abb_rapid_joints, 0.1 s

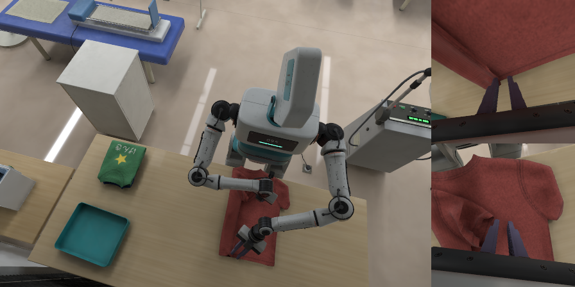R joints 64 10 -87 109 -110 92 -60, 285 44 807, -9 8 -99, 38 92 4, 20. L joints 87 16 -113 85 -121 42 -114, 583 -24 811, 46 -31 -83, 41 91 -11, 22. Torso joints 348. Base. Camera 680 -133 2100, -45 -9 -89, -25 97 2
T_ROB_R: MoveAbsJ [63.8,9.9,-86.8,109.2,-110.2,91.8,-60.1], vmax, fine, tool0;
T_ROB_R: g_MoveTo 20.2;
T_ROB_L: MoveAbsJ [86.9,15.5,-113.0,85.0,-120.8,42.0,-114.0], vmax, fine, tool0;
T_ROB_L: g_MoveTo 22.3;
Set_torso [347.8];
Set_base [0.0,0.0,0.0];

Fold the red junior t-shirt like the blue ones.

T_ROB_R: MoveAbsJ [64.7,9.5,-86.8,109.4,-110.4,91.6,-61.8], vmax, fine, tool0;
T_ROB_L: MoveAbsJ [88.1,17.9,-113.2,87.3,-120.3,44.4,-112.6], vmax, fine, tool0;
T_ROB_L: g_MoveTo 25.3;
Set_base [-0.1,0.0,0.0];
